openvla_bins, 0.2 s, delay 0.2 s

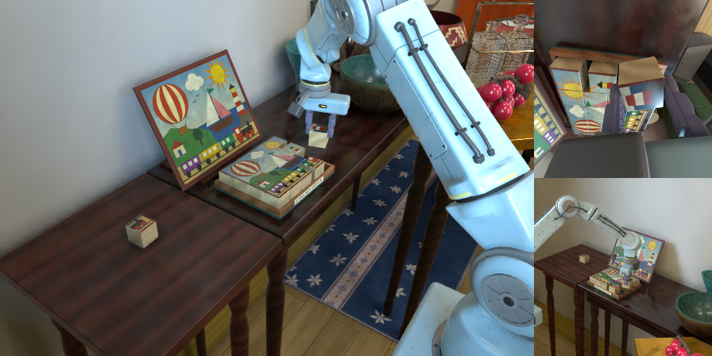R 102 -113 1050, -2 83 56, 96 18 -23, 38. Base. Camera 595, 1 -82 -57

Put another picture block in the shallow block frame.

129 129 126 126 139 136 102 128 128 128
